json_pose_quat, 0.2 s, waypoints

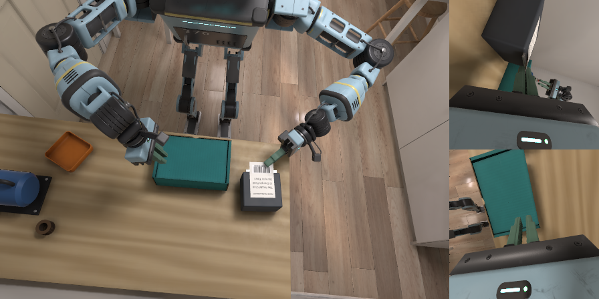R 622 -84 164, 3 39 -92, 100 0 4, 10. L 572 235 82, 66 -71 -25, 17 -18 97, 1. Base. Camera 894 60 888, -40 4 -92, -8 99 8
{"right": {"position": [0.622, -0.084, 0.164], "rotation": [0.128, -0.690, -0.696, -0.153], "gripper": 0.010}, "left": {"position": [0.572, 0.235, 0.082], "rotation": [0.570, 0.736, 0.289, 0.224], "gripper": 0.001}, "base": [0.000, 0.000, 0.000]}

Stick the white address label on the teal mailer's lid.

{"left": {"position": [0.572, 0.235, 0.080], "rotation": [0.568, 0.737, 0.290, 0.223], "gripper": 0.000}}
